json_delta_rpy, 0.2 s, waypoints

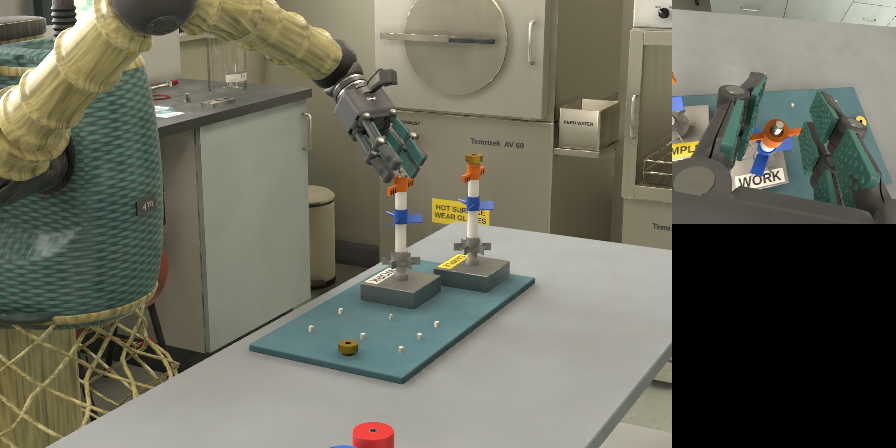R 690 12 240, 70 -37 -61, -47 -88 0, 42. Camera 1336 -1635 627, -41 87 -27, 91 42 -1

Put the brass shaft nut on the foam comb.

{"arm": {"position": {"x": -4.6, "y": 2.4, "z": 2.4}}}
